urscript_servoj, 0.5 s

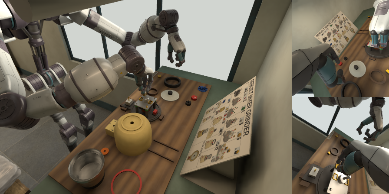R joints 74 24 -58 95 77 -74 -28, 665 83 132, 0 -1 -100, 6 100 -1, 5, tips 21 45 153, 33 70 155, 10 71 155. L joints 53 39 -15 102 54 -87 -5, 740 303 196, 0 1 -100, -87 50 1, 13, tips 24 -35 133, 26 -82 136, 9 -55 92. Torso joints 518. Base. Camera 1026 -508 629, -40 67 -62, 87 50 -2
servoj([1.2885, 0.4201, -1.0210, 1.6645, 1.3416, -1.2974, -0.4957]) # right
rq_move(244) # right
set_thumb([0.021, 0.045, 0.153]) # right
set_index([0.033, 0.070, 0.155]) # right
set_middle([0.010, 0.071, 0.155]) # right
servoj([0.9306, 0.6763, -0.2624, 1.7854, 0.9472, -1.5260, -0.0908]) # left
rq_move(226) # left
set_thumb([0.024, -0.035, 0.133]) # left
set_index([0.026, -0.082, 0.136]) # left
set_middle([0.009, -0.055, 0.092]) # left
set_torso([0.518])
set_base([0.000, 0.000, 0.0000])

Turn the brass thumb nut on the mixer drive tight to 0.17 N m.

servoj([1.2777, 0.4221, -1.0252, 1.6608, 1.3294, -1.2802, -0.4766]) # right
set_index([0.033, 0.071, 0.155]) # right
set_middle([0.009, 0.071, 0.154]) # right
servoj([0.9323, 0.6747, -0.2639, 1.7827, 0.9465, -1.5260, -0.0912]) # left
set_thumb([0.024, -0.034, 0.133]) # left
set_index([0.026, -0.083, 0.135]) # left
set_middle([0.009, -0.055, 0.093]) # left
set_base([0.000, 0.000, -0.0001])
